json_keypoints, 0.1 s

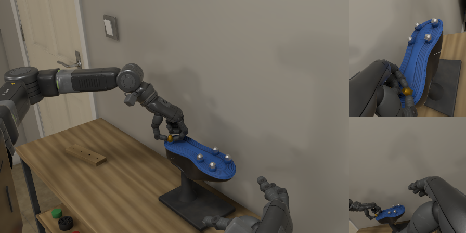R 462 -98 356, -21 95 -22, 93 27 25, 96, tips 15 -12 123, 21 106 124, 4 106 125, -13 107 122, -28 104 102. L 463 421 203, 0 -1 -100, -94 35 -1, 7, tips 17 -31 107, 18 -62 108, 7 -44 74, -10 -40 66, -21 -39 59. Base. Camera 246 -622 785, 20 88 -43, 97 -24 -6
{"right": {"points": [487.7, -212.6, 382.5, 408.2, -113.8, 341.6, 516.3, -83.0, 370.4], "thumb": [15.0, -12.0, 123.1], "index": [21.1, 105.7, 124.2], "middle": [4.0, 106.3, 125.3], "ring": [-12.5, 106.7, 121.6], "little": [-28.1, 104.4, 102.2]}, "left": {"points": [463.1, 421.7, 323.1, 450.7, 425.5, 203.0, 476.1, 415.9, 203.2], "thumb": [17.1, -30.7, 106.5], "index": [17.8, -62.1, 108.1], "middle": [6.7, -43.7, 73.8], "ring": [-9.9, -39.8, 65.7], "little": [-21.4, -39.4, 59.2]}, "base": [0.0, 0.0, 0.000]}

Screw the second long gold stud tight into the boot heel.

{"right": {"points": [487.6, -212.8, 382.5, 408.2, -114.0, 341.6, 516.2, -83.2, 370.5]}, "left": {"points": [463.9, 421.4, 323.8, 452.2, 425.2, 203.8, 476.1, 415.4, 203.9], "thumb": [17.1, -29.7, 105.5], "index": [17.8, -61.1, 107.1], "middle": [6.6, -43.8, 74.0], "ring": [-9.9, -39.7, 65.4], "little": [-21.2, -39.3, 58.7]}, "base": [0.1, 0.0, 0.000]}
